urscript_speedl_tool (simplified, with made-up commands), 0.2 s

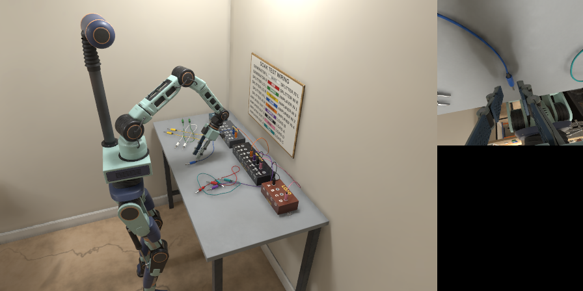R -128 1036 1541, -52 82 -25, 45 1 -90, 33. Base. Camera 1098, 0 54 84, 100 0 0

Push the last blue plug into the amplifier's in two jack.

speedl(in_tool([0.013, -0.001, 0.131, 0.00, 0.00, 0.00]), a=5)
rq_move(193)
set_base([0.000, 0.000, 0.00])
